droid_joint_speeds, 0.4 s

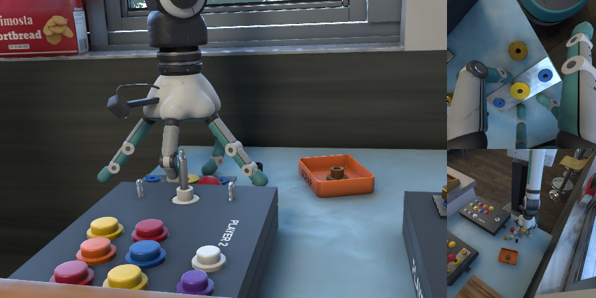R joints -20 55 99 -3 27 -55, 549 174 806, -1 -3 -100, 22 98 -3, 57, tips 0 -38 139, 109 -35 133, 22 29 138, -21 29 138, -111 -36 131. Torso joints 765. Base. Camera 619 -515 1050, -2 96 -28, 100 1 -5

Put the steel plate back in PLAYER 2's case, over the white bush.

[0.00, 0.03, -0.02, 0.00, -0.01, 0.00, 0.71, 0.000, 0.020, -0.015, 0.000, 0.000, 0.000, -0.012, -0.015, -0.015, 0.011, -0.015, -0.014, 0.000, 0.000, 0.000, 0.000, 0.000, 0.000, 0.000]
